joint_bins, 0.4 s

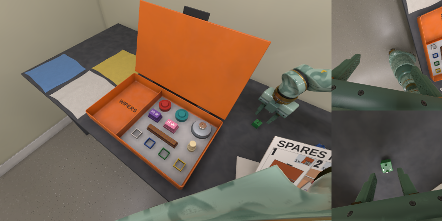R joints 99 84 -131 97 -112 62 -112, 338 -523 76, 1 0 -100, -94 -33 -1, 45. L joints 121 64 -100 100 150 -128 83, 438 364 401, 0 0 -100, 0 -100 0, 110. Torso joints 392. Base. Head -17 54. Camera 118 -21 619, 56 -17 -81, -29 -96 0

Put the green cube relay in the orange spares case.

90 123 157 120 130 118 130 105 128 128 128 128 128 128 128 255 128 128 128 128 128 128
